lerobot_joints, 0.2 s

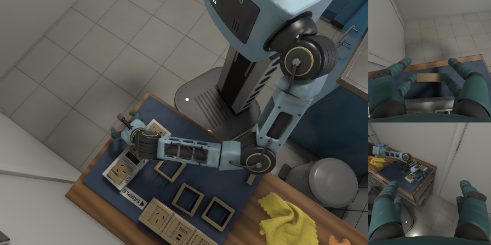R joints -11 43 54 133 -71 94 -121, 360 -300 408, 52 70 -49, 82 -57 5, 112, tips 19 -66 131, 19 66 131, -19 66 131, -19 -66 131. L joints 33 29 -53 84 72 -53 44, 500 27 52, 17 -64 -75, -97 -25 0, 69, tips 19 43 131, 19 -43 131, -19 -34 133, -19 34 134. Torso joints 735. Base. Camera 463 344 987, -15 -23 -96, -86 51 2
{"right_j1.pos": -10.5, "right_j2.pos": 42.6, "right_j3.pos": 53.5, "right_j4.pos": 133.3, "right_j5.pos": -71.0, "right_j6.pos": 93.5, "right_j7.pos": -120.7, "right_grip.pos": 100, "right_thumb_x.pos": 18.6, "right_thumb_y.pos": -65.8, "right_thumb_z.pos": 131.2, "right_index_x.pos": 18.6, "right_index_y.pos": 65.7, "right_index_z.pos": 131.2, "right_middle_x.pos": -18.6, "right_middle_y.pos": 65.7, "right_middle_z.pos": 131.2, "right_ring_x.pos": -18.6, "right_ring_y.pos": -65.7, "right_ring_z.pos": 131.2, "left_j1.pos": 32.6, "left_j2.pos": 29.3, "left_j3.pos": -53.2, "left_j4.pos": 84.2, "left_j5.pos": 71.7, "left_j6.pos": -52.7, "left_j7.pos": 43.8, "left_grip.pos": 62, "left_thumb_x.pos": 18.6, "left_thumb_y.pos": 42.9, "left_thumb_z.pos": 131.1, "left_index_x.pos": 18.6, "left_index_y.pos": -42.6, "left_index_z.pos": 131.0, "left_middle_x.pos": -18.6, "left_middle_y.pos": -34.2, "left_middle_z.pos": 133.1, "left_ring_x.pos": -18.6, "left_ring_y.pos": 34.0, "left_ring_z.pos": 133.5, "t1.pos": 735.5, "forward.pos": 0.0, "left.pos": 0.0, "turn_left.pos": 0.0}

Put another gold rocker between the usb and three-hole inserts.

{"right_j1.pos": -10.5, "right_j2.pos": 42.6, "right_j3.pos": 53.6, "right_j4.pos": 133.3, "right_j5.pos": -71.0, "right_j6.pos": 93.5, "right_j7.pos": -120.7, "right_grip.pos": 100, "right_thumb_x.pos": 18.6, "right_thumb_y.pos": -65.8, "right_thumb_z.pos": 131.2, "right_index_x.pos": 18.6, "right_index_y.pos": 65.7, "right_index_z.pos": 131.2, "right_middle_x.pos": -18.6, "right_middle_y.pos": 65.7, "right_middle_z.pos": 131.2, "right_ring_x.pos": -18.6, "right_ring_y.pos": -65.7, "right_ring_z.pos": 131.2, "left_j1.pos": 30.4, "left_j2.pos": 32.9, "left_j3.pos": -51.6, "left_j4.pos": 92.6, "left_j5.pos": 62.2, "left_j6.pos": -50.7, "left_j7.pos": 60.9, "left_grip.pos": 63, "left_thumb_x.pos": 18.6, "left_thumb_y.pos": 43.3, "left_thumb_z.pos": 131.0, "left_index_x.pos": 18.6, "left_index_y.pos": -43.0, "left_index_z.pos": 131.0, "left_middle_x.pos": -18.6, "left_middle_y.pos": -25.3, "left_middle_z.pos": 132.6, "left_ring_x.pos": -18.6, "left_ring_y.pos": 24.3, "left_ring_z.pos": 132.7, "t1.pos": 735.5, "forward.pos": -0.1, "left.pos": -0.1, "turn_left.pos": 0.0}
